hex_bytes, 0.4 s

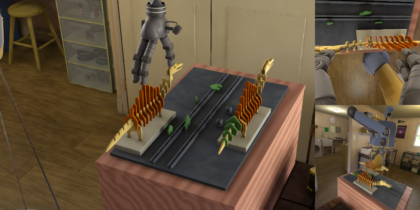R -43 734 1387, -6 99 -12, -54 -13 -83, 152, tips 0 -90 175, 15 89 176, -15 86 178. Base. Camera 927, -3 53 85, 100 5 0

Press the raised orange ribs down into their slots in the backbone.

7FC8108168268037FC17980081E8048007E280B800800800800800800
